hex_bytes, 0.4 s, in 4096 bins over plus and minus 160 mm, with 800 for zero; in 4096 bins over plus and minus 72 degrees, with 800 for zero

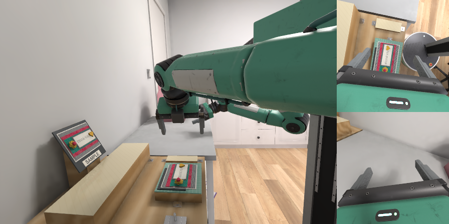R 124 248 1105, -96 28 -3, -14 -38 91, 110. L 32 169 565, 10 85 52, 98 -1 -18, 110. Base. Camera 354, -1 19 98, 100 7 0

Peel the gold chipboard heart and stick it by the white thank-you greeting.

done
